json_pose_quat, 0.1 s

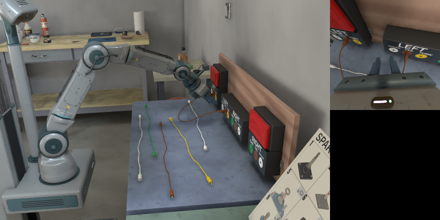R 732 171 91, 63 23 -74, 34 -94 0, 26. Base. Camera 457 -1149 589, 5 93 -37, 100 -6 -4
{"arm": {"position": [0.732, 0.171, 0.091], "rotation": [0.062, -0.920, -0.161, -0.353], "gripper": 0.026}, "base": [0.000, 0.000, 0.000]}

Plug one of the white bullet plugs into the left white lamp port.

{"arm": {"position": [0.722, 0.207, 0.086], "rotation": [0.092, -0.902, -0.236, -0.350]}}
